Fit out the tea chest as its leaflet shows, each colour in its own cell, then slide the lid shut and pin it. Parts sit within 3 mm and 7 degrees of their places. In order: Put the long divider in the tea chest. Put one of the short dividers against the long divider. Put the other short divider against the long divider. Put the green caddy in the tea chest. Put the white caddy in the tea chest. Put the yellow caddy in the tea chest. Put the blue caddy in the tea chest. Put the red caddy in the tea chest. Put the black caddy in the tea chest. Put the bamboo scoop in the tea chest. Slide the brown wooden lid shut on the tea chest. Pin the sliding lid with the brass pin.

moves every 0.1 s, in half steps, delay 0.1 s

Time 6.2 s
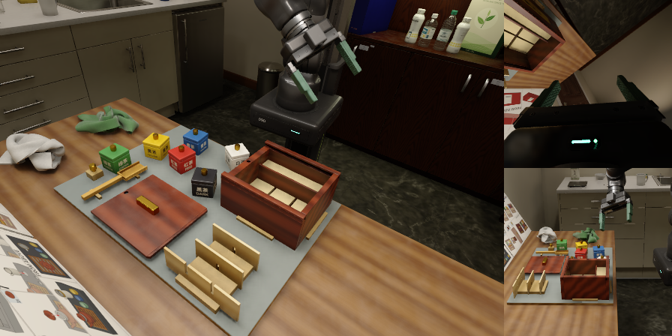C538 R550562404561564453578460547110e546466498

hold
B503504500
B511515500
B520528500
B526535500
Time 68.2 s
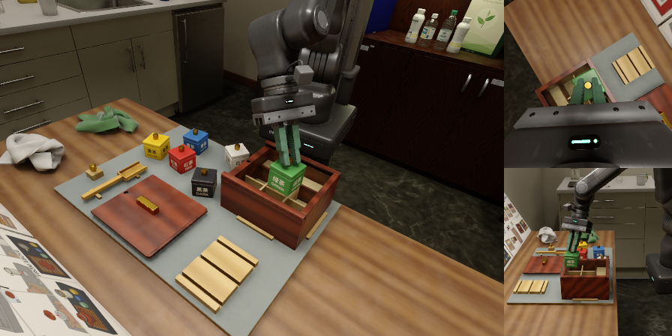C538 R527588367523587456412499452014e546471452

R523506492
R507500499498498499500
hold
hold
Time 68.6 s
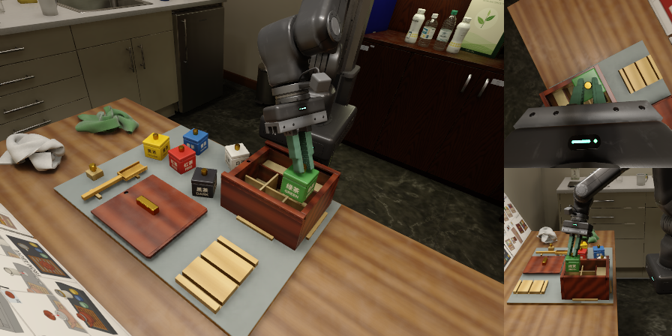C538 R532589366526587457415500447014e547471449

hold
hold
R497500501
R496500503
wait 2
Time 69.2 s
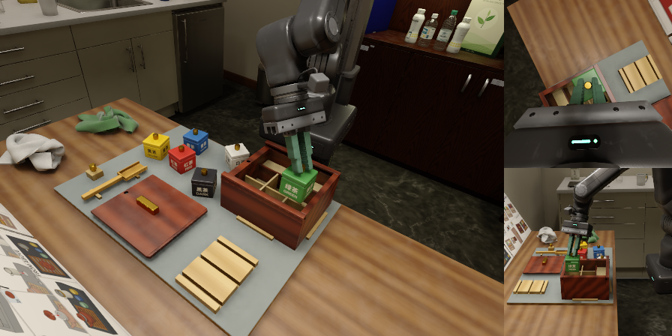C538 R531590366526587457415500447014e547472449

hold
R499518502
R497536501503500499500
R496546495
R497544492500502500500
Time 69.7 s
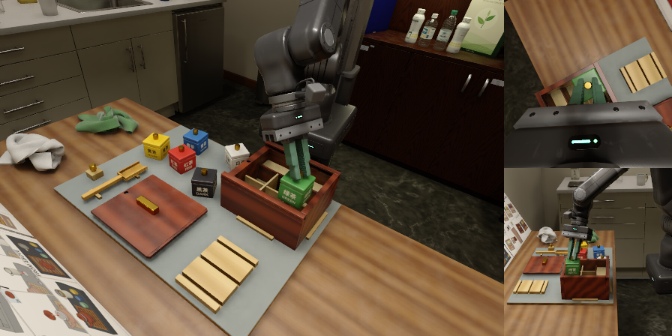C538 R531595365527587458415501447014e545473445

R501536494
R500528500500500500500
R501528503
R501534503
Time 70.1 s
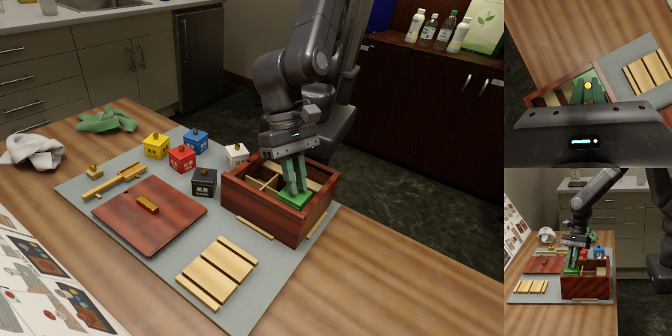C538 R531603364526587458415501448014e543476438

R501540503
R499540502
R499532502
R499520502
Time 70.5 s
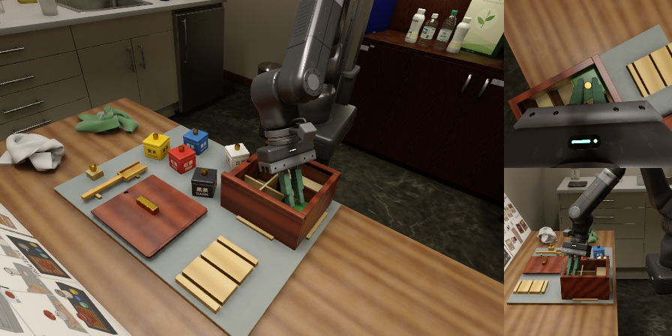C538 R531612364527587458415501448014e541480431

hold
hold
hold
R501500503500500500510
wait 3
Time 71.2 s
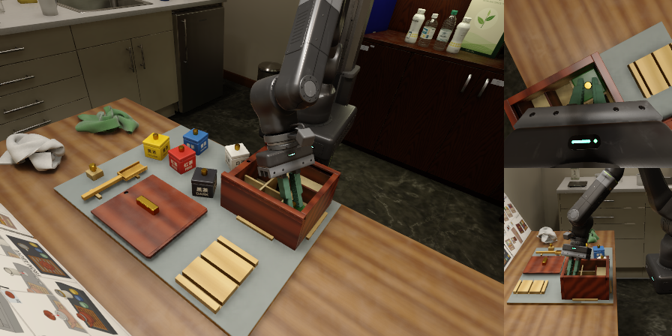C538 R531614364527587458415501448014e540481429

hold
R499498502
hold
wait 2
R501478503
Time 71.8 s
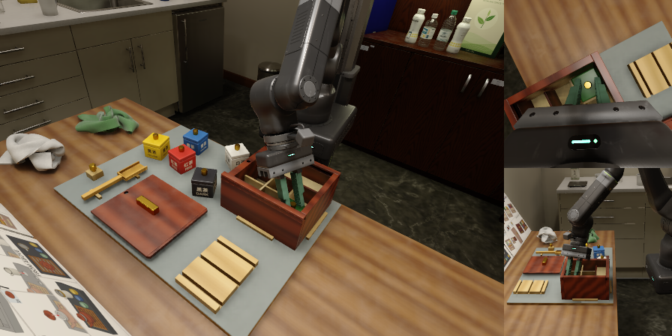C538 R531614364526587458415501448024e540481429

R501456503
R501436503
R497426505500502500500
R485428528500508500500
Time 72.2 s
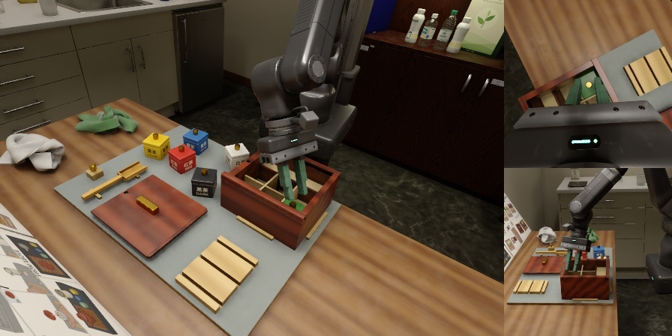C538 R531603364526587458415501448024e542477436

R470444557502516501500
R459468578502524501500
R453490586502528501500
R451506589502528501500
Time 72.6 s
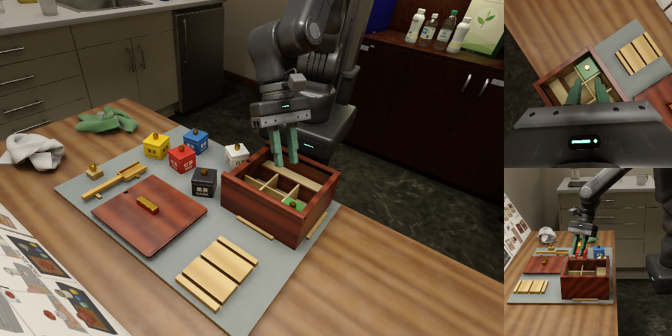C538 R524593377520587456408501460024e545471452

R451514589502528501500
R452518588504528502500
R452522588504528502500
R452526588502528501500
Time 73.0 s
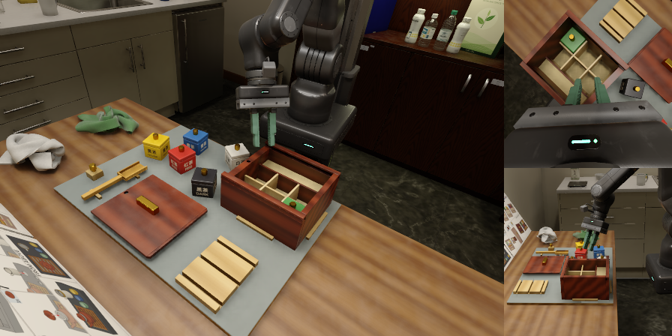C538 R513596396510588454402501481024e545468462

R452530588502528501500
R452532583504526502500
R454534578504524502500
R468532560504518502500
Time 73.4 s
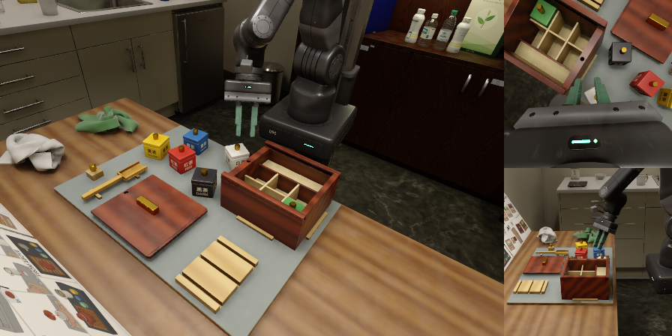C538 R502603415500589454400501501024e541468465

R479528539502512501500
R491516518502506501500
hold
hold
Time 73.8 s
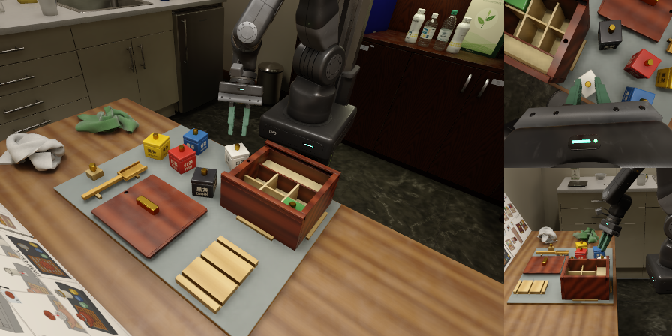C538 R498607422496589455400500509024e535469464

hold
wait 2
R501500498
hold
hold
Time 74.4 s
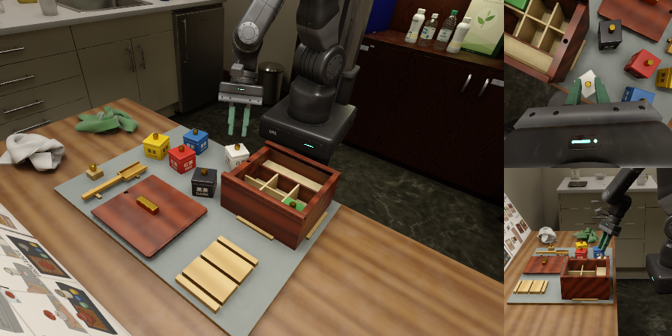C538 R498608422496589455400500509024e535469464

hold
R502512501
R503526499
R503534499
R503536499
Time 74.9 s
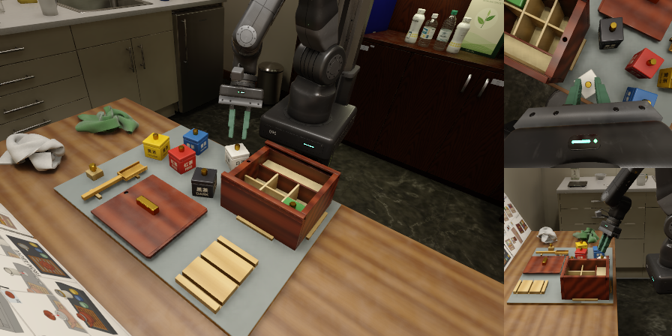C538 R498610422496589455400500509024e532470462

R502532501
R500524500
R502512501
R502504501
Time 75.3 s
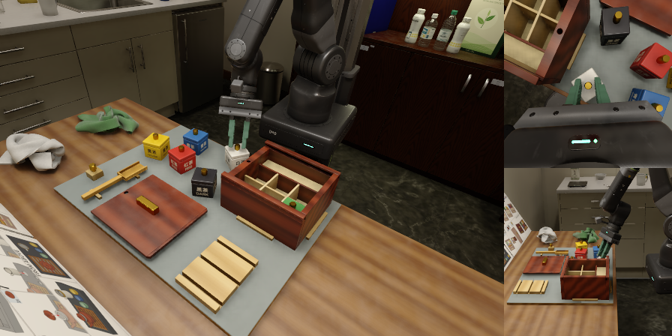C538 R498617422496589455400500509024e524474456

hold
hold
R500498500498500499476
hold
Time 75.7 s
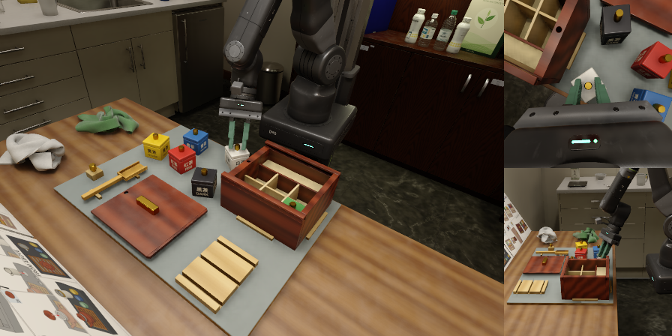C538 R498618422496589455400500509024e523474456

hold
R502500501
hold
hold
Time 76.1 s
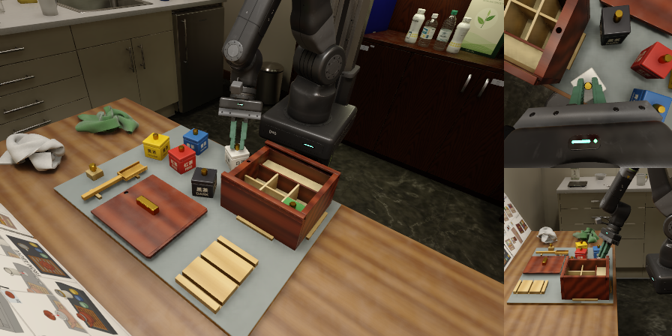C538 R498618422496589454400500509014e523474456

hold
hold
R502482501
R502460501
R505434496
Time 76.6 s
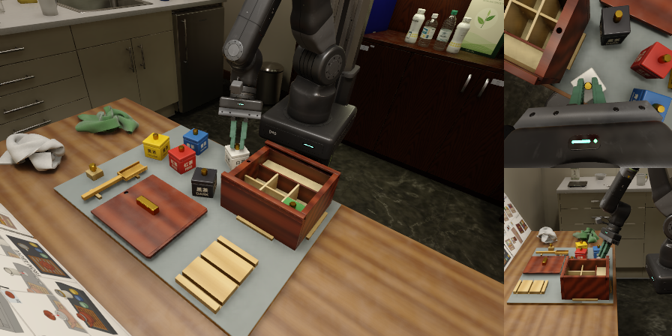C538 R498617422496589454400500509014e525473457

R507416486500496500500
R514412469500490500500
R521420452500486500500
R526436437500482500500
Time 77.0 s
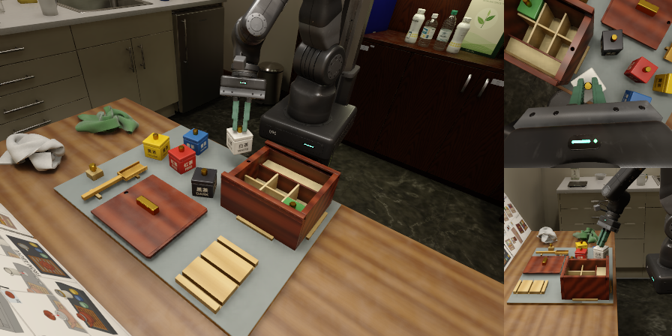C538 R500600418498589454400500505014e543467469

R531448424500478500500
R535462417500474500500
R539474414498474499500
R538486411498474499500
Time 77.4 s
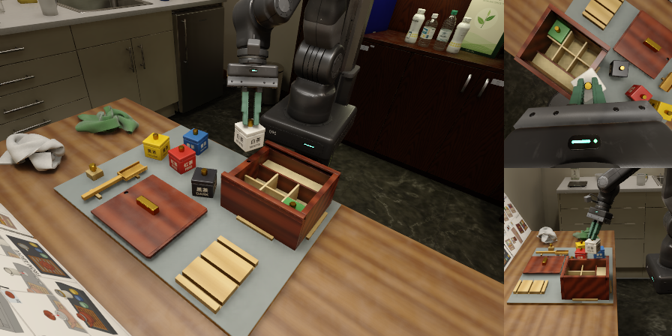C538 R507588403505589456401500489014e549466472

R539494410498472499500
R538502411498472499500
R536510419498474499500
R527514440498480499500
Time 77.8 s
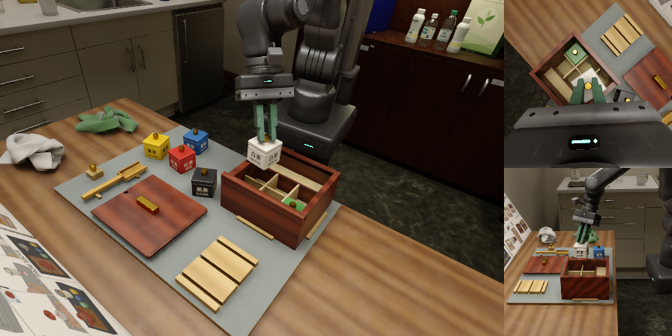C538 R515586383514589457405500468014e547468461

R518516462498488499500
R507508483
R502502496500498500500
hold
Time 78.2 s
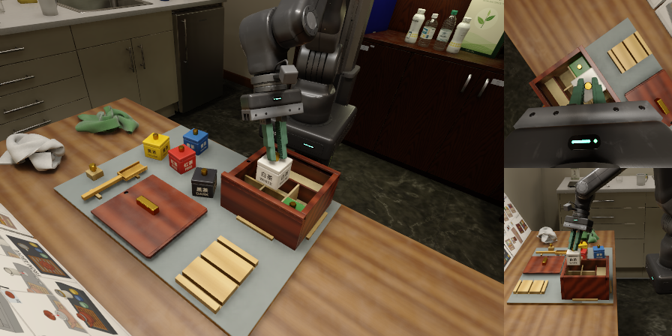C538 R519589373519589459409500459014e545471453

hold
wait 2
R500498504
hold
hold
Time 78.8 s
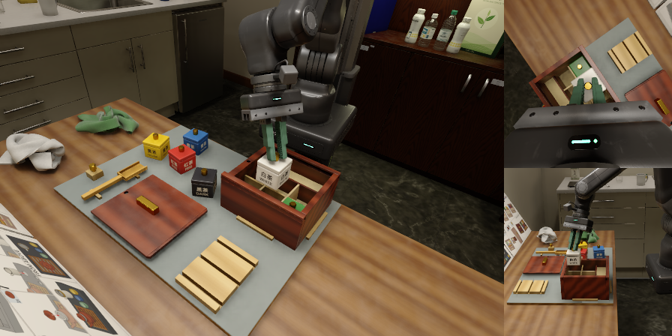C538 R519589373519589459409500459014e545471453

hold
R499518502
R499538502
R498546499
R497544496
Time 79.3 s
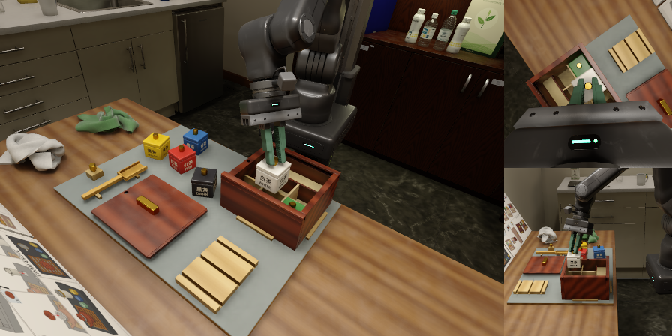C538 R519594374519589459409500459014e543472449

R497536496
R498528499
R499528502
R501534503
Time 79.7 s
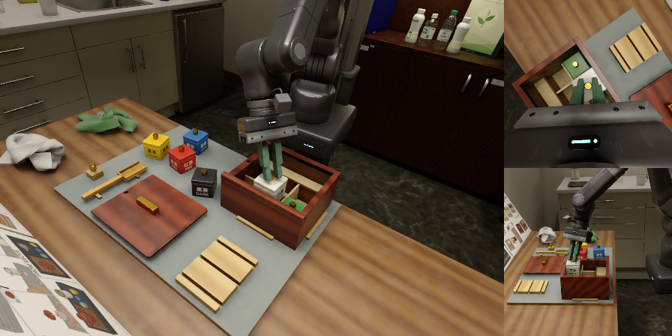C538 R519601373519589459409500459014e540475443

R501540503
R501542503
R501532503
R501518503
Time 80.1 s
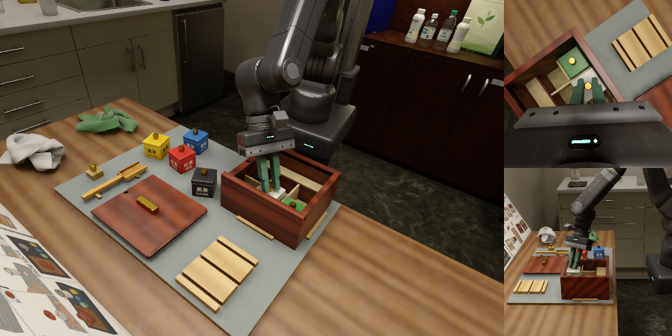C538 R519611373519589459409500458014e537478436

R501508503
hold
hold
R499498502500500500510
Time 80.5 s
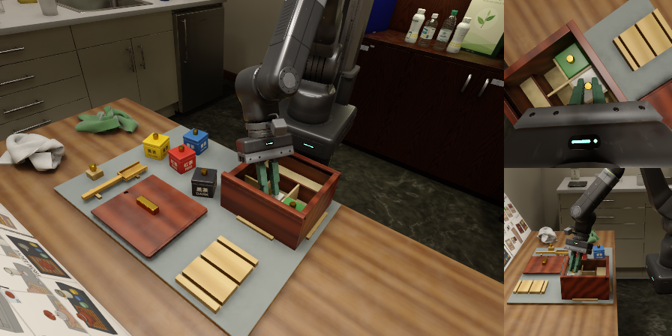C538 R519614373519589459409500459014e536480434

hold
hold
hold
hold
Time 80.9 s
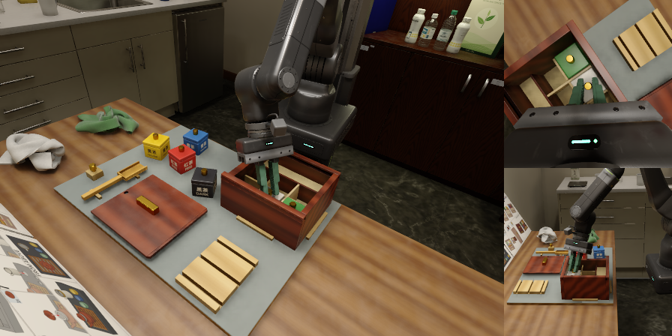C538 R519614373519589459409501459024e536480434

hold
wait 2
R501478503
R501454503
R501432503
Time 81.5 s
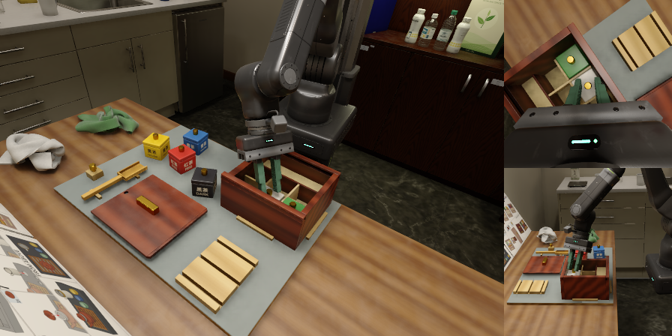C538 R518611373519589459409500459024e536479435

R495422504500502500500
R469430524498512499500
R438450544497524501500
R421472556497532501500
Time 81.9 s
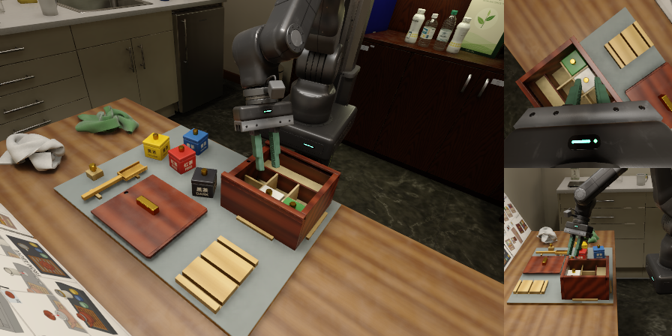C538 R514596376516589457406500465024e541472448

R416490560500536500500
R414500561500536500500
R414506561499536502500
R415510562499536502500
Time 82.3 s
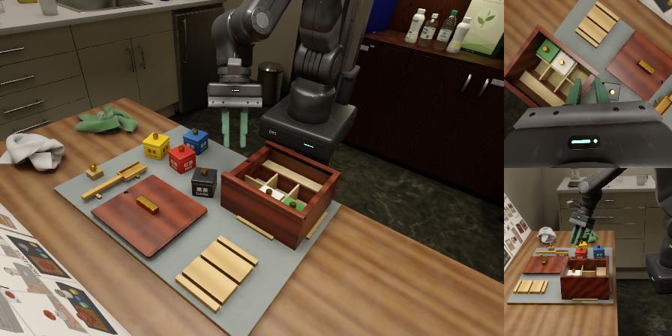C538 R495594389505588453400500490024e538470456

R415512562499536502500
R414514561499536502500
R413518563499536502500
R413520563499536502500
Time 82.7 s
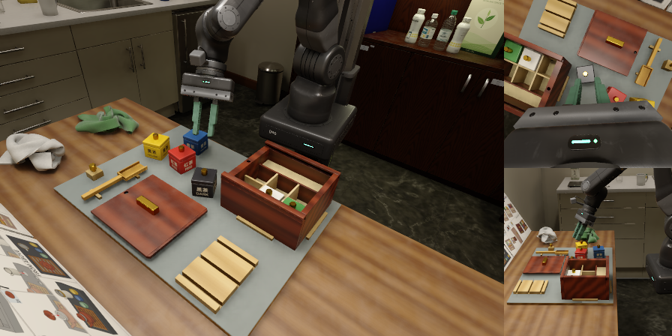C538 R476596402491588453401500517024e533471459

R413520563499536502500
R415522563499536502500
R415524563499536502500
R417526563499536502500
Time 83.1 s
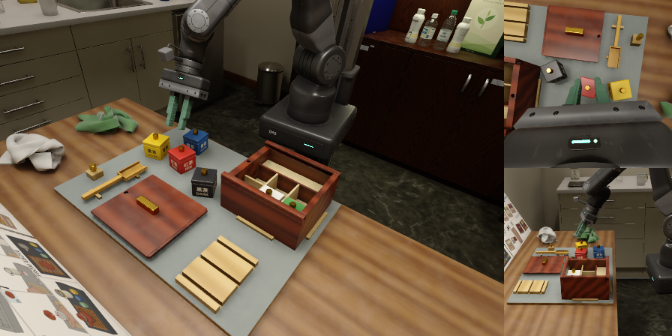C538 R459600414480587455408500540024e523473460

R422528558499534502500
R440526545500526500500
R462522530500518500500
R484514514
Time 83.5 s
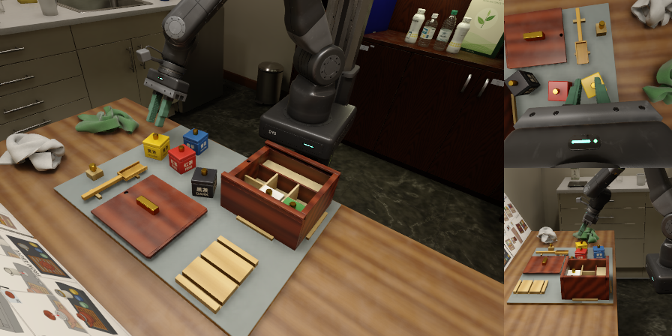C538 R442606427470587461421500562024e512477461

R495504504
hold
hold
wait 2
R504498500
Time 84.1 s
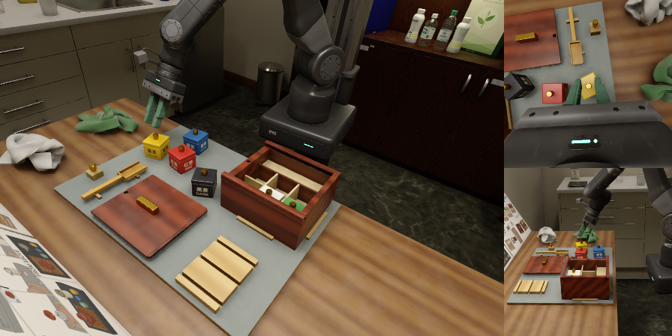C538 R440608428469587462423500563024e510479460

R505498498
hold
hold
hold
R502512501500502500500
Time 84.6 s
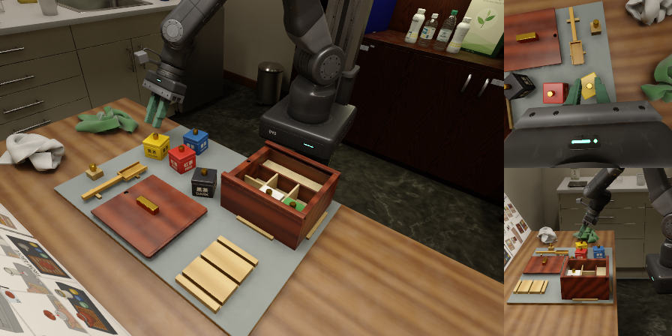C538 R440608428469587462423500563024e510478460

R504524502
R504534502
R504536502499502502500
R502532501
